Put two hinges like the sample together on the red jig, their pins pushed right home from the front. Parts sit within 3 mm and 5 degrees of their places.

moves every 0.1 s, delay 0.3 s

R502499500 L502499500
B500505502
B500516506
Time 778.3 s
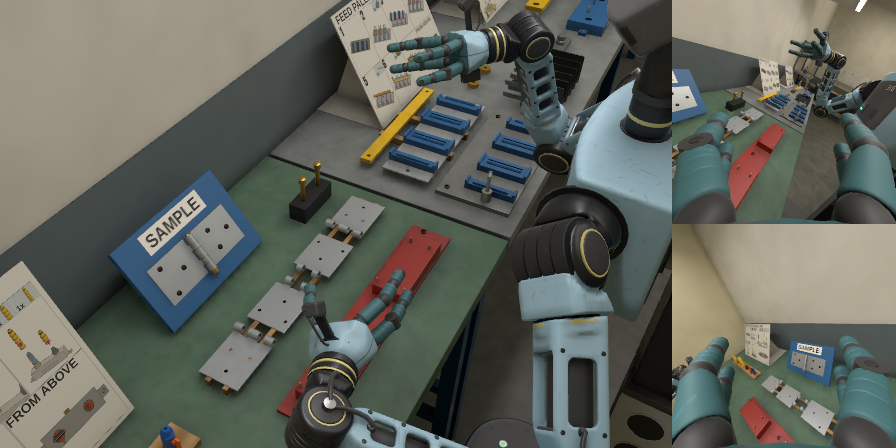C541 R526641514404507472476534591112t519434631i519566631m481566631r481434631e611705544 L502677418524507597590461481112t519566631i519434631m481434631r481566631e562692352

B500530512
B501541516
B501547518
B500545517
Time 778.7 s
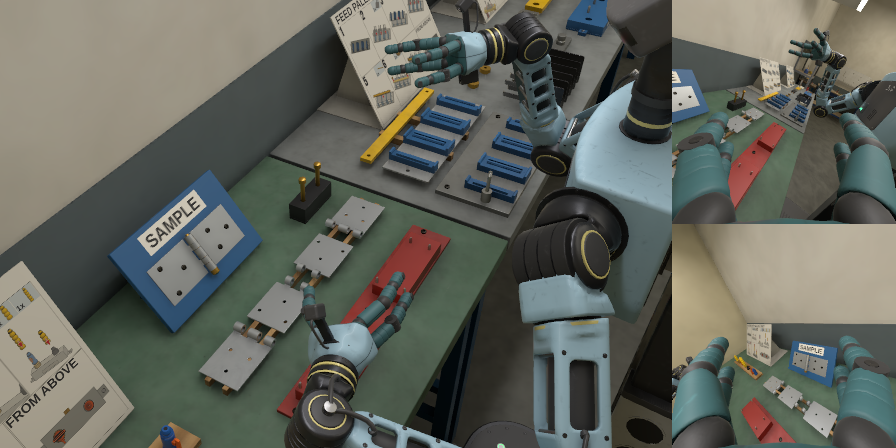C541 R523641510405506470474534590112t519434631i519566631m481566631r481434631e606705539 L500677412522508597591461482112t519566631i519434631m481434631r481566631e560692346

R502500501 B500536514
B500521509
hold
hold
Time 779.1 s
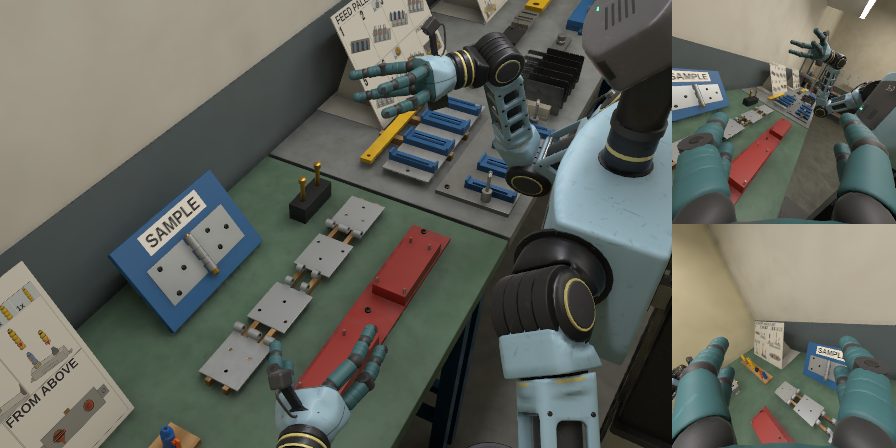C541 R508641489406507466470533589112t519434631i519566631m481566631r481434631e594705527 L490678391518506598591461486112t519566631i519434631m481434631r481566631e556692333

hold
hold
hold
hold
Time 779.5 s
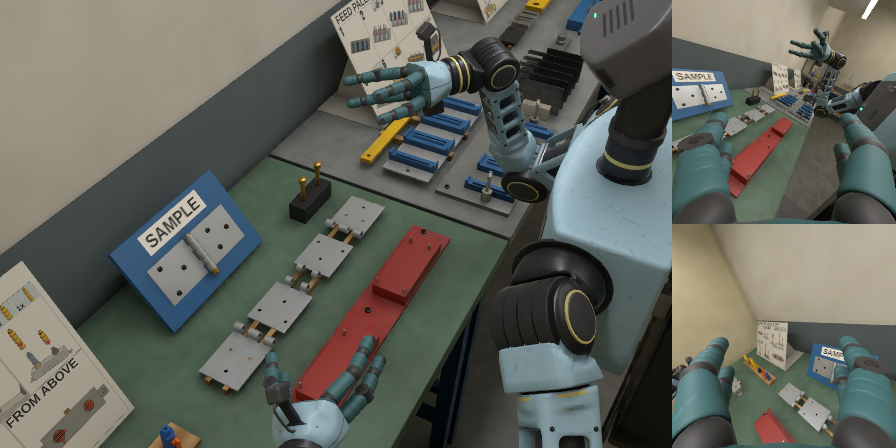C541 R508641487406507465469534589112t519434631i519566631m481566631r481434631e591705522 L491677389517507598591461487112t519566631i519434631m481434631r481566631e555692327

hold
hold
L502499502
hold
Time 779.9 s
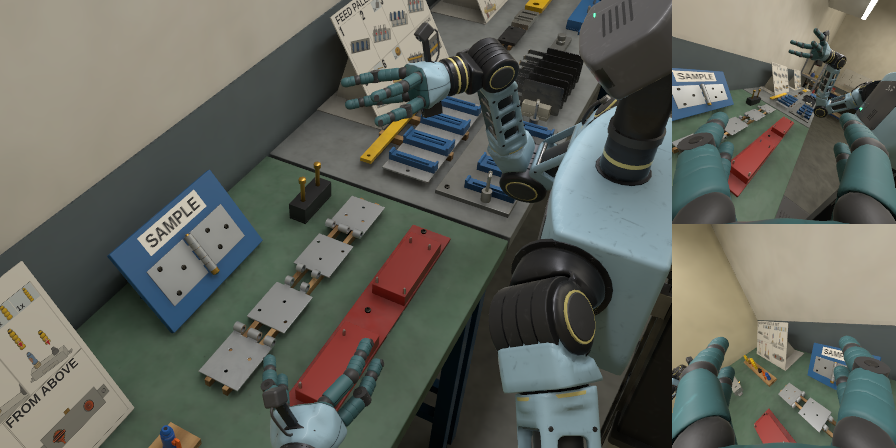C541 R507641486407507465469534589112t519434631i519566631m481566631r481434631e590705522 L490677388517507598591461487112t519566631i519434631m481434631r481566631e555692327

hold
hold
hold
L501499501
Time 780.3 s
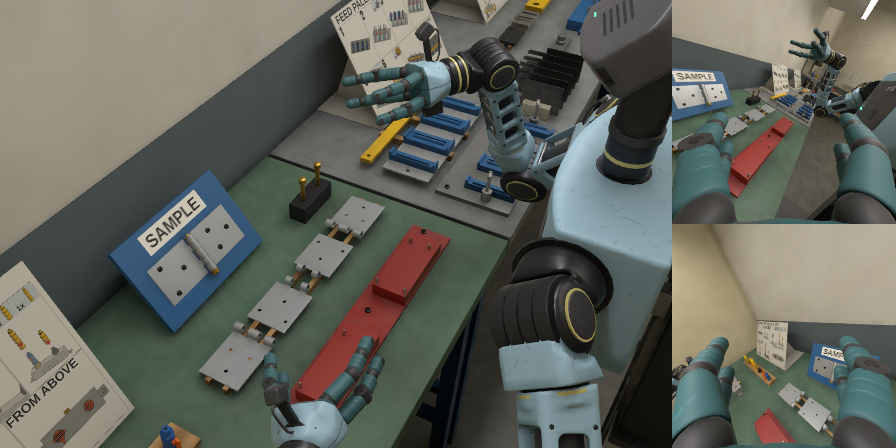C541 R507641486407507465469534589112t519434631i519566631m481566631r481434631e590705522 L490677388517507598591461487112t519566631i519434631m481434631r481566631e554692327

L499497505502499499500
L494494511505498498500
L487489520508497496500
L480483530512496493500
L474477539516495489500
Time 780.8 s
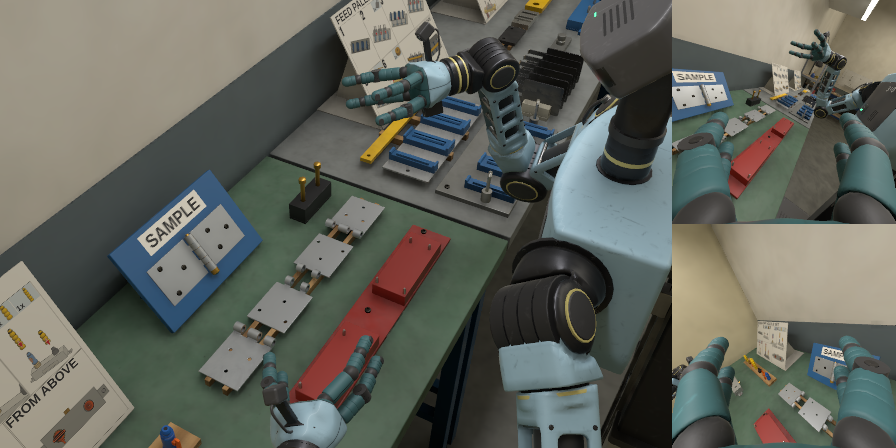C541 R507641486407507465469534589112t519434631i519566631m481566631r481434631e590705522 L489677389516506598591461487112t519566631i519434631m481434631r481566631e554692327

L469471547520493485500
L465465554522493481500
L462460560523493476500
L460458565523494471500
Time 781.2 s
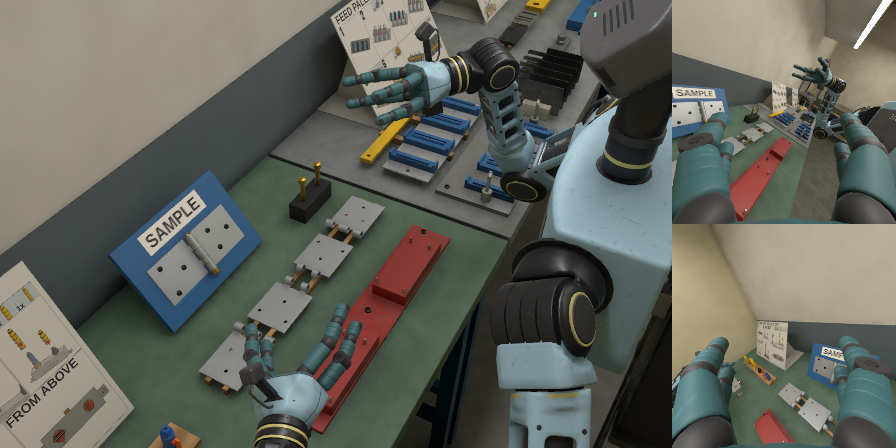C541 R507641486406507465469534589112t519434631i519566631m481566631r481434631e590705522 L482671399512490599588454485112t519566631i519434631m481434631r481566631e549694329

L461459569522494466500e458507522
L462464572520495461500e456502523
L465472575517495457500e455497523
L469483576512495454500e454492524
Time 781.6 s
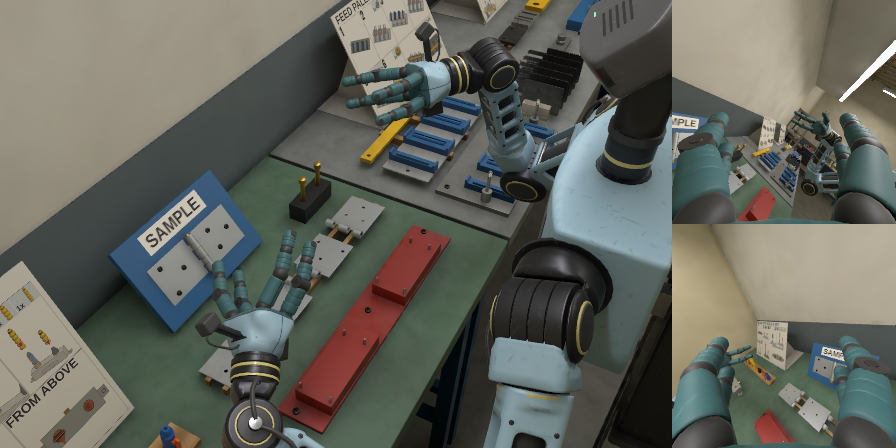C541 R507641486406507465470534589112t519434631i519566631m481566631r481434631e590705522 L469657420500464593573436476112t519566631i519434631m481434631r481566631e537698335

L472497576506493455500e454487524
L476509573500490458500
L485512570496491460500e454480530
L499510568494495460500e454476534
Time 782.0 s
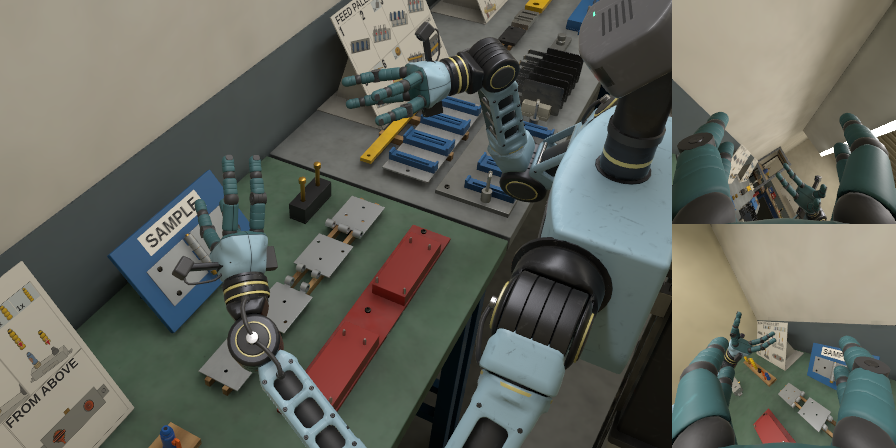C541 R507641486406507465470534589112t519434631i519566631m481566631r481434631e590705522 L456648445476454585537414464112t519566631i519434631m481434631r481566631e521698344

L516510566491499458500
L532517560485501457500
L545528550478502459500e461457530
L552539535471501463500e465452526
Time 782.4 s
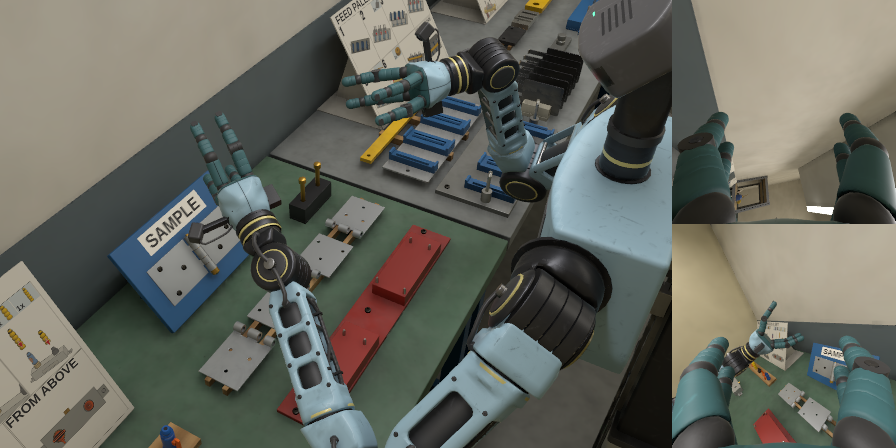C541 R507641486406507465470534589112t519434631i519566631m481566631r481434631e590705522 L451652469452473583497405468112t519566631i519434631m481434631r481566631e506693355

L554547518466500469500e470448521
L550551500462497474500e476450521
L544550483460495480500e481451517
L537545470460494485500e486454515
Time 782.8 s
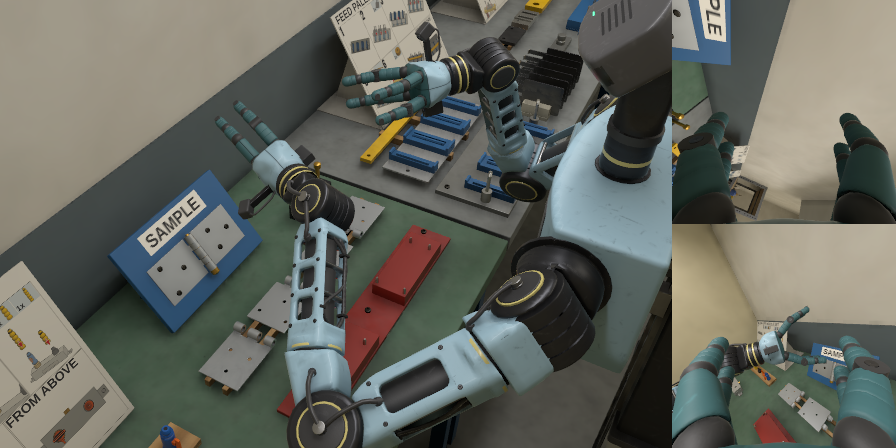C541 R507641486406507465469534589112t519434631i519566631m481566631r481434631e590705522 L467664485450523584451413494112t519566631i519434631m481434631r481566631e491678367

L530538462462493489500e490458513
L523530458465492493500e493462511
L516522459469492495500e495468509
L512515463474493497500e497474509
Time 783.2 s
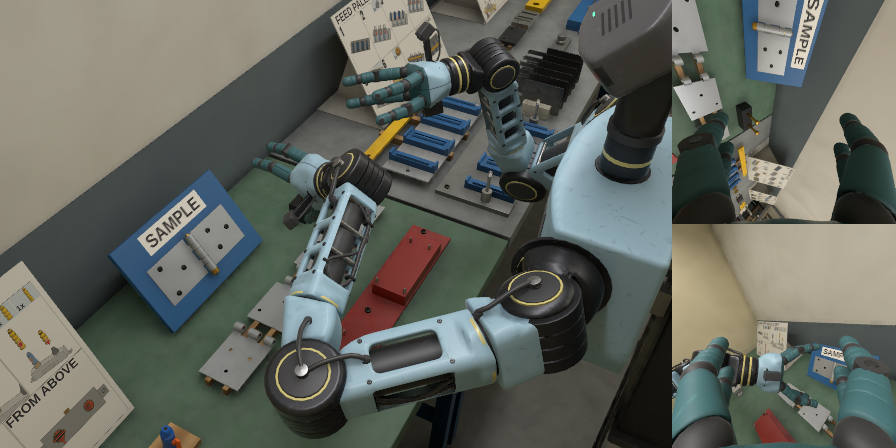C541 R507641486406507465469534589112t519434631i519566631m481566631r481434631e590705522 L479681477453564561435429525112t519566631i519434631m481434631r481566631e486663371

L508509471480494498500e497480506
L505505480487496499500
L503502489493498500500
hold
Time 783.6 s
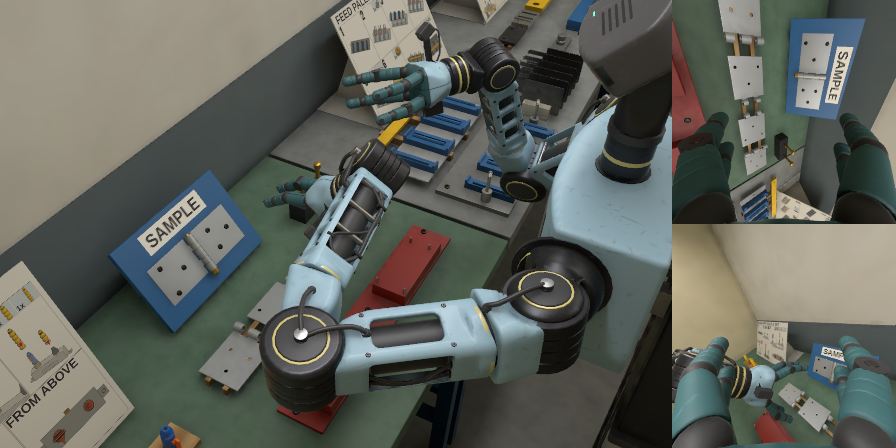C541 R507641486406507465469534589112t519434631i519566631m481566631r481434631e590705522 L483688464452580535430441539112t519566631i519434631m481434631r481566631e485654373

hold
hold
hold
hold
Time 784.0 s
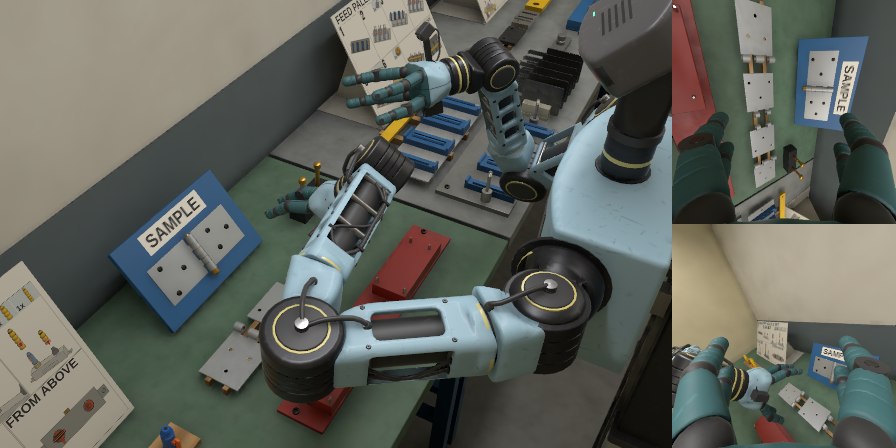C541 R507641486407507465469534589112t519434631i519566631m481566631r481434631e590705522 L484689461451582529429443542112t519566631i519434631m481434631r481566631e485652374

hold
L502499500
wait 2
L501499499
L501499499
hold
R501501500502500500500t500501500i500499500m500499500r500501500 L501500500t500499500i500501500m500501500r500499500
R499510501516497501500 L499505501498500498500
R496521503534494501500 L496511502497500495500
R494529505548491502500 L494516503496500493500t500496501i500506502m500506502r500494502
R493533507554490502500 L493518504496500492500t500498500i500502500m500502500r500498500
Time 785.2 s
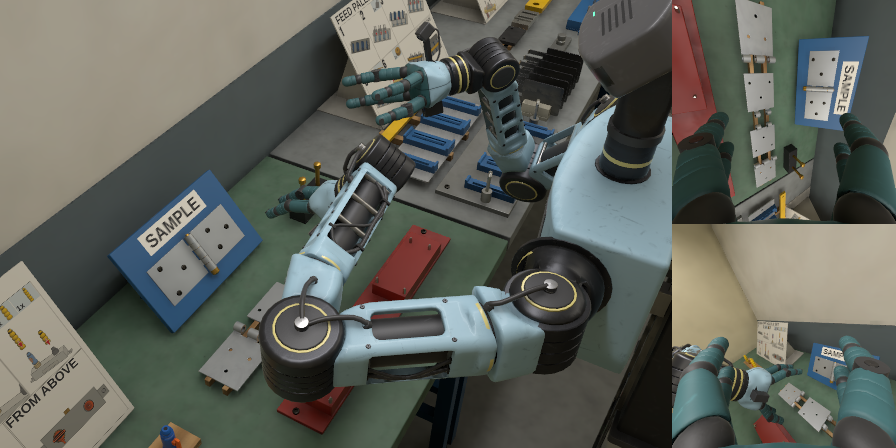C541 R507641486407507465469532589112t519435631i519565631m481565631r481435631e590704523 L484689461451582529429443542112t519565631i519435631m481435631r481566631e485652374

R493534507554487502500t500504501i500494502m500494502r500506502 L494518504495500492500t500497501i500505502m500505502r500495502
R494535506554483501500t500502500i500498500m500498500r500502500 L493518504495500492500t500500499i500500499m500500499r500500499
R494534506553480500500t500503501i500495501m500495501r500505501 L493518504495500492500t500498501i500503501m500503501r500497501
R493534507552479500500t500500499i500501499m500501499r500499499 L493518504496500492500t500500499i500499499m500499499r500500499
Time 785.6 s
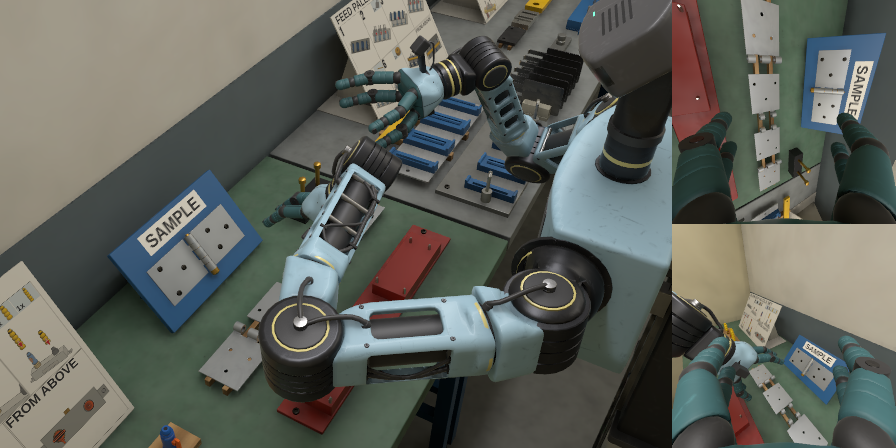C541 R505650488409522465462490592112t519435631i519565631m481565631r481435631e594699532 L482693462457587525425450544109t519563632i519438632m481438632r481562632e485653375

R493534507551476500500t500503501i500497501m500497501r500503501 L493518504496500492500t500497501i500503501m500503501r500497501
R493535506549472499500t500500499i500501499m500501499r500499499 L493518503496500492500t500499499i500500499m500500499r500500499
R493534505548470498500t500502501i500496501m500496501r500504501 L493518503496500492500t500497501i500504501m500504501r500496501
R493534505547468498500t500500499i500501499m500501499r500499499 L493518503496500492500t500500499i500500499m500500499r500500499
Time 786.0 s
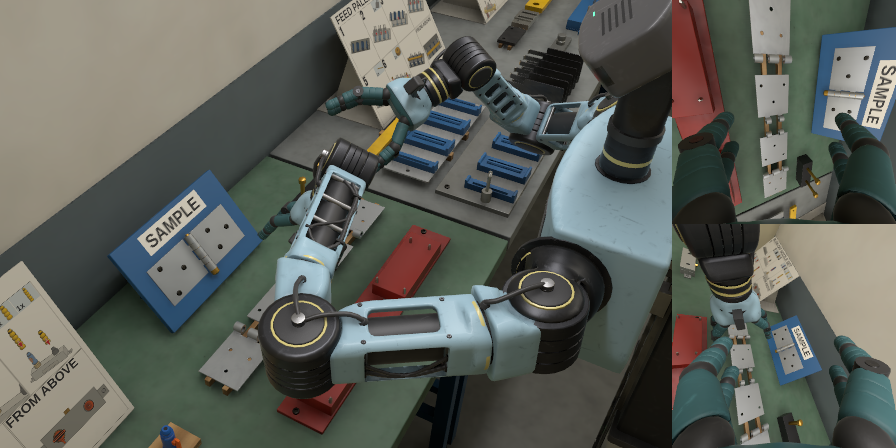C541 R502664490417546468444436554107t519438632i519561632m481561632r481439632e595687541 L479700464467592519420462547106t519561632i519439632m481439632r481560632e485656379

R493534505544466498500t500502501i500497501m500497501r500503501 L493518503496500492500t500497501i500503501m500503501r500496501
R493534506542463497500t500500499i500501499m500501499r500499499 L493518504496500492500t500500499i500500499m500500499r500501499
R492534506540461496500t500502501i500496501m500496501r500504501 L493518504496500492500t500497501i500503501m500504501r500497501
R492534506539459495500t500500499i500501499m500501499r500499499 L493518504495500492500t500500499i500499499m500499499r500501499
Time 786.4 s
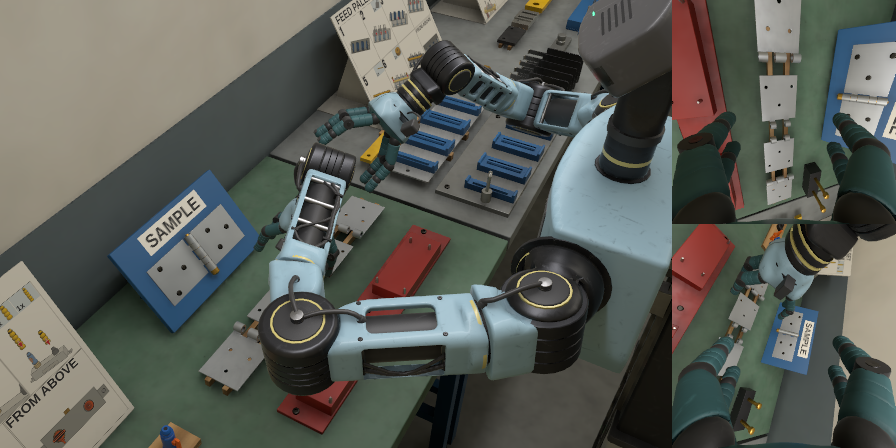C541 R500675492427563472435424500103t519440632i519559632m481559632r481441632e593682544 L477706465475596515418471548101t519559632i519442632m481442632r481558632e485658381

R492535505537457494500t500502501i500497501m500497501r500503501 L494518503495500493500t500498500i500503500m500502500r500497500
R492535505534455494500t500500499i500501499m500501499r500499499 L493518503496500493500t500501500i500499499m500499499r500501499
R492535505532454493500t500503501i500496501m500496501r500504501 L494517503497500493500t500498500i500502500m500503500r500498500
R492534505530453492500t500500499i500500499m500500499r500500499 L494516503497500494500t500501499i500498499m500498499r500502499
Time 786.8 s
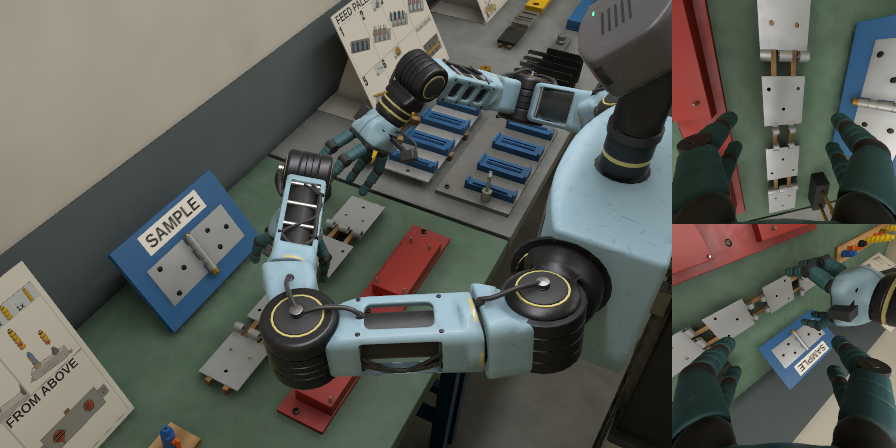C541 R497687495442578477446442439101t519441632i519558632m481558632r481442632e588677544 L475712467484598509415482550098t519557632i519443632m481443632r481557632e485660385

R493534505527452491500t500503501i500496501m500496501r500504501 L495515503497500494500t500497501i500504501m500503501r500496501
R492534505524450490500t500500499i500501499m500501499r500499499 L496515502497500495500t500501500i500498500m500499500r500501500
R492535505522449489500t500502500i500497500m500497500r500503500 L496514502497500496500i500500499m500499499r500501499
R492536505520448489500t500500499i500501499m500501499r500499499 L497514501498500496500i500497499m500497499
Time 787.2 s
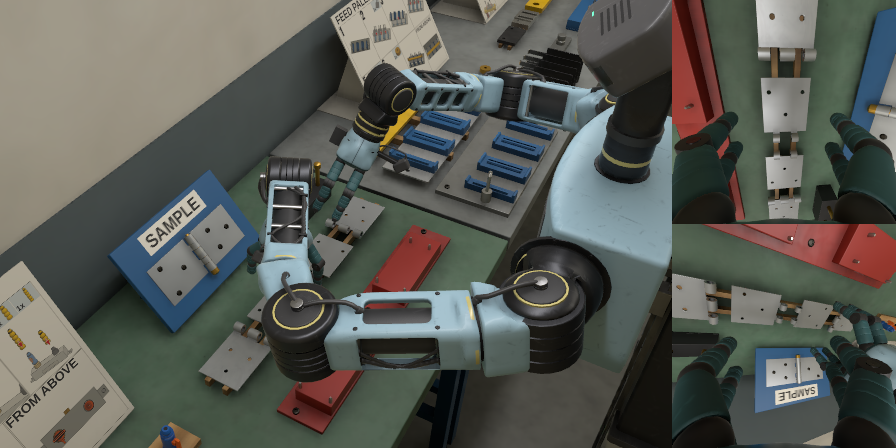C541 R494701497463591484493480402097t519443632i519556632m481556632r481444632e578673540 L472719468494600504414493550097t519557631i519444632m481444632r481556632e486663390

R492536505517448488500t500502500i500496500m500496500r500504500 L498513501t500497501i500504501m500504501r500496501
R493537505514449487500t500499500i500501500m500501500r500499500 L499512500499500498500t500499500i500501500m500501500r500499500
R494538504511457488500t500499500i500502499m500502499r500498499 L500512500t500498500i500505501m500505501r500495501
R496539503507468491500 L501511500t500495500i500510501m500510501r500490501
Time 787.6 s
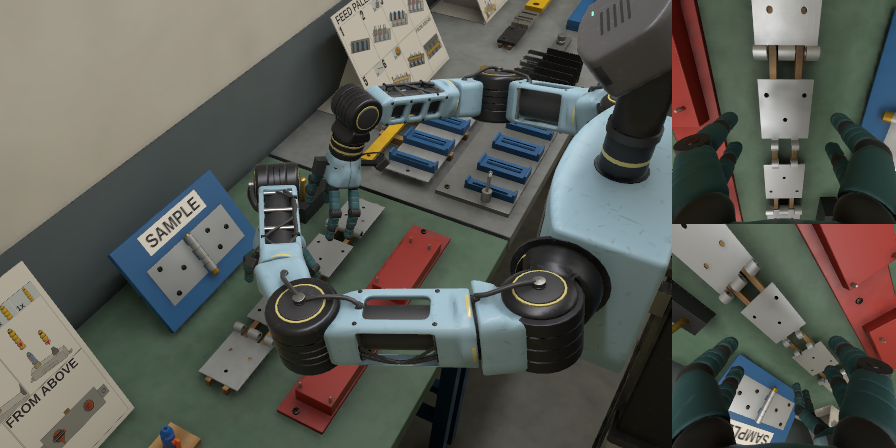C541 R491713499483598492549501413094t519444631i519555632m481555632r481445632e569670534 L471724469499600500414499551098t519557631i519443631m481443631r481556631e487665393

R498528502504481495500 L501508500t500501499i500498499m500498499r500502499
R500516500
hold
hold
